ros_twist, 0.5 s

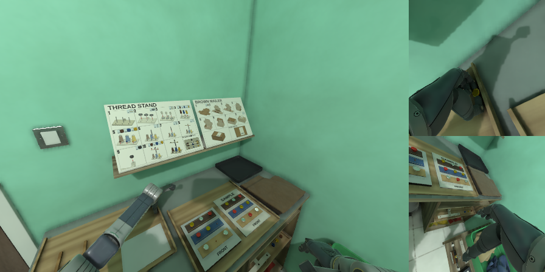R 345 -363 107, 5 -4 -100, 95 -31 6, 96, tips 15 -12 123, 21 106 124, 4 106 125, -13 107 122, -28 104 102. L 720 206 4, 0 0 -100, -87 -49 0, 7, tips 17 -30 107, 18 -62 108, 6 -43 74, -10 -40 66, -22 -39 59. Base. Camera 126 -10 636, 94 -10 -34, -10 -99 0

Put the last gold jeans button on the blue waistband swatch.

right_twist: {linear: {x: 0.000, y: 0.000, z: 0.000}, angular: {x: 0.00, y: 0.00, z: 0.00}}
right_gripper: {position: 0.096}
right_thumb: {thumb_x: 0.000, thumb_y: 0.000, thumb_z: 0.000}
right_index: {index_x: 0.000, index_y: 0.000, index_z: 0.000}
right_middle: {middle_x: 0.000, middle_y: 0.000, middle_z: 0.000}
right_ring: {ring_x: 0.000, ring_y: 0.000, ring_z: 0.000}
right_little: {little_x: 0.000, little_y: 0.000, little_z: 0.000}
left_twist: {linear: {x: -0.002, y: -0.006, z: 0.042}, angular: {x: 0.00, y: 0.00, z: -0.05}}
left_gripper: {position: 0.000}
left_thumb: {thumb_x: 0.001, thumb_y: -0.015, thumb_z: -0.005}
left_index: {index_x: 0.003, index_y: 0.015, index_z: -0.005}
left_middle: {middle_x: 0.000, middle_y: 0.000, middle_z: -0.011}
left_ring: {ring_x: 0.000, ring_y: 0.000, ring_z: -0.011}
left_little: {little_x: 0.002, little_y: -0.002, little_z: -0.009}
cmd_vel: {linear: {x: 0.000, y: 0.000}, angular: {z: 0.000}}
